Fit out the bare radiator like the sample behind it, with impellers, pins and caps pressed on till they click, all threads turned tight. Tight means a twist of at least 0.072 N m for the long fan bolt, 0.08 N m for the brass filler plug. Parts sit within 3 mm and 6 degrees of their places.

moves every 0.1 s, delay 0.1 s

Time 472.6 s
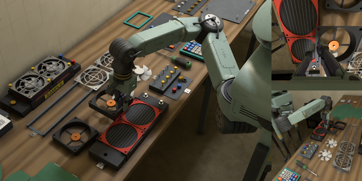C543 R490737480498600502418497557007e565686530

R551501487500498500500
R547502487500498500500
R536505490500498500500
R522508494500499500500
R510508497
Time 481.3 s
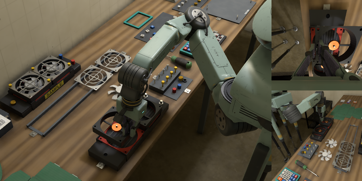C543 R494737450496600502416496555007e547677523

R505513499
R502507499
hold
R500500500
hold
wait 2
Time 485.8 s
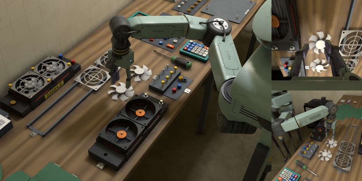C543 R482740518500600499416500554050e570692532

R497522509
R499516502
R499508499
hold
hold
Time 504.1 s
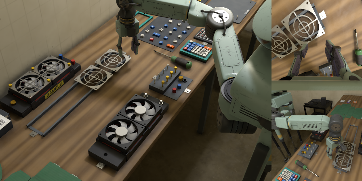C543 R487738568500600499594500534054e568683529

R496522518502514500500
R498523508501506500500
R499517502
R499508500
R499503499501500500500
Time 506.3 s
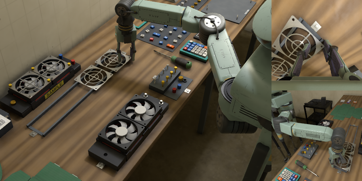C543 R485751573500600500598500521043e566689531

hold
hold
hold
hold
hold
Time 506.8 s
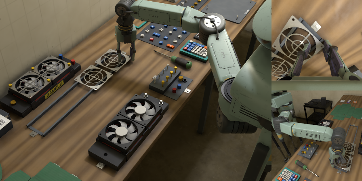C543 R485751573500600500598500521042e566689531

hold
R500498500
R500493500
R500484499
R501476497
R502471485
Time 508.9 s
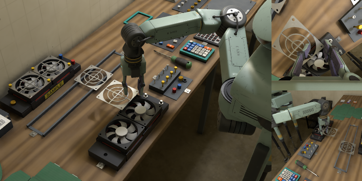C543 R494737500500600501598500521042e579680529

R506500445e481494498
R506500446e474506502
R505500448e469507501
R505500451
R504499462
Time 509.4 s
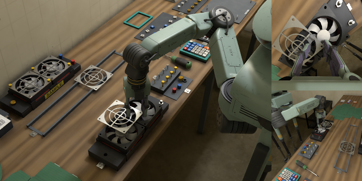C543 R497737469500600501598500521042e564678527

R503499473e481502498
R501501486e486513503
R500503496e492515504
R500502500e497509503
R500501500
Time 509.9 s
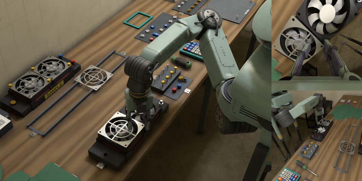C543 R498738460500600500598500521042e557682528

hold
hold
hold
R500502500
R499503500
R499504500
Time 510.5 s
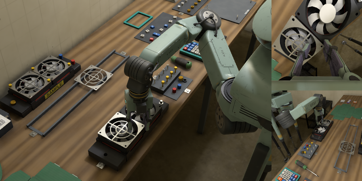C543 R498739460500600500598500521042e557682528

hold
R500502500
R500501500500500500510
R500501500500500500506
hold
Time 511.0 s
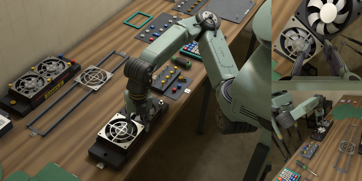C543 R498739460500600501598500521047e557682528

hold
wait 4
R500498500
R500495502499500500506
R497493510
R493494519
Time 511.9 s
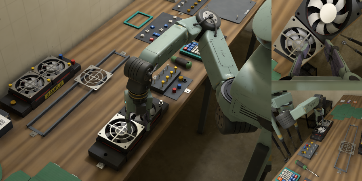C543 R498738460500600500598500521051e558682528

R488497532
R484499542
R482500548
R482500550e511510504
R481500550501500501500e508511504
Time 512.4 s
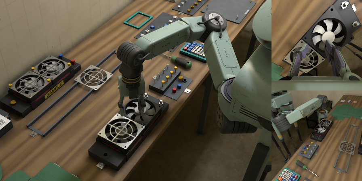C543 R490737480501600499598500521054e565687530

R481500550
R481500550
R481500551
R481500551
R481500550
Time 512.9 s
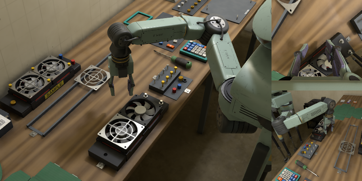C543 R480737507500600499598500521054e566691531

R480500550
R481500550
R481500550
R481502548
R484510539
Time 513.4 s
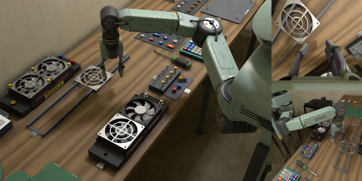C543 R471737533500600499598500521054e558692531

R488519529
R493523516
R496522506
R498515501
R500508500
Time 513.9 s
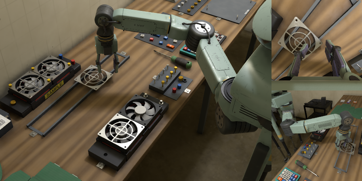C543 R466746544500600500598500521054e555697531

hold
hold
hold
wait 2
R500504500e499506501
R500508500
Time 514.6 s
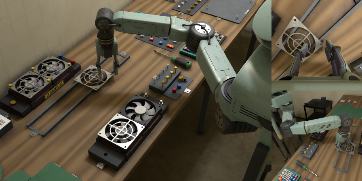C543 R466748544500600500598500521054e555698531

R499509500
R500507500
R500504500
R500502500500500500478
R500501500
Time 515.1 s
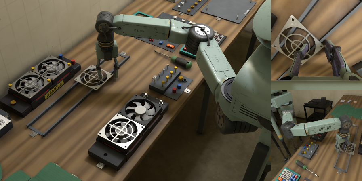C543 R466751544500600500598500521054e556700531

R501500500
hold
hold
hold
R499497500
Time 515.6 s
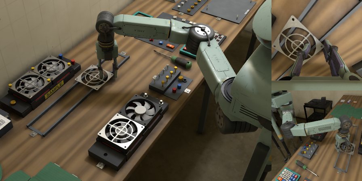C543 R467751544500600500598500521043e556700531

R500493500
R500483499
R503474497
R512470486
R523473474
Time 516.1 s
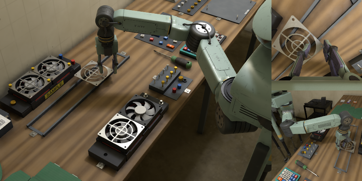C543 R469741541500600500598500521042e558695531

R530484463
R535494458
R537499455
R538500455
R538500454499500499500e529501500
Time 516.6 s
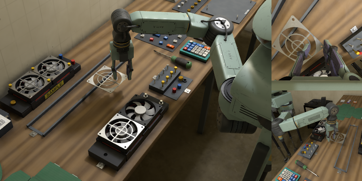C543 R486737520499600501598501521042e575691532

R538501454e526502499
R537501455
R537500454
R536500455
R534500459
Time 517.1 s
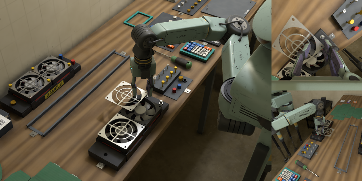C543 R504737499499600501598500521042e586691531

R529500466
R520501476
R510502487e503503500
R503503495
hold
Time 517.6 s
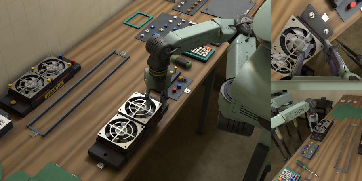C543 R515738486500600500598500521042e592690530

hold
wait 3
R500501500
R501503501
R501503501
R500502500
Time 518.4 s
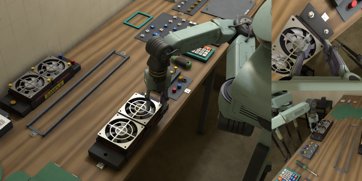C543 R515739486500600500598500521042e592690530

R500502499
R500502500500500500510
R500501500500500500506
hold
hold
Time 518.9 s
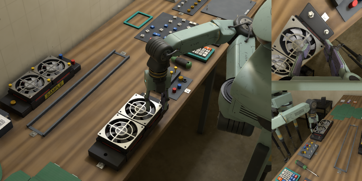C543 R515740486500600500598500521048e592691530

hold
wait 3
R500496500
R500493501500499500472
R502493509500495500500
R504495519500489500500e515498496
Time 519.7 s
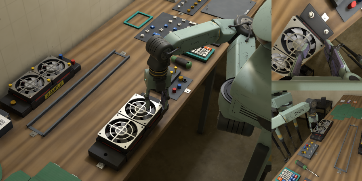C543 R515737487500600500597500524044e593690530

R507498532500482500500e525500494
R510499541500476500500e529501492
R512500550500471500500e531502490
R512500551500469500500e528497489
R512500550501470500500e522501491
